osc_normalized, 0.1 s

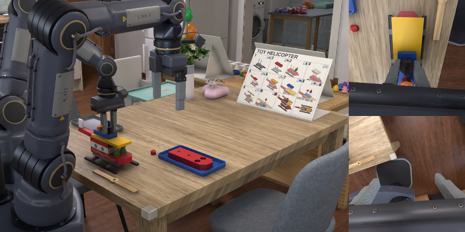R 385 -203 358, 0 0 -100, 0 -100 0, 110. L 399 252 131, 0 0 -100, -98 -19 0, 25. Base. Camera -161 -1186 693, 47 82 -32, 87 -50 0

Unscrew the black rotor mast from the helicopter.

[0.000, 0.000, 0.000, 0.000, 0.000, 0.000, -1.00, -0.002, 0.000, 0.001, 0.000, 0.001, 0.331, 0.73, 0.000, 0.000, 0.000]
